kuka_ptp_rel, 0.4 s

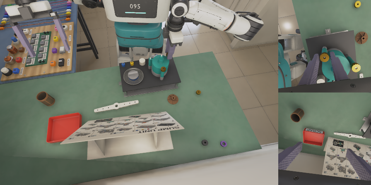R joints 151 75 -112 117 -72 91 -154, 418 -320 1124, 46 14 -88, -30 95 0, 128. L joints 91 50 -65 139 -69 106 -165, 271 179 973, 0 0 -100, 97 23 0, 32. Torso joints 303. Base. Camera 800 94 1572, -44 -7 -90, -9 100 -3

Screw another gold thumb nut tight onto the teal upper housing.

R: PTP_REL {A1 -0.05, A2 0.13, A3 -0.05, A4 0.18, A5 -0.10, A6 -0.08, A7 0.04}
L: PTP_REL {A1 2.23, A2 0.70, A3 -2.57, A4 0.18, A5 0.16, A6 -1.69, A7 21.85}
SET_torso({t1 1.1})
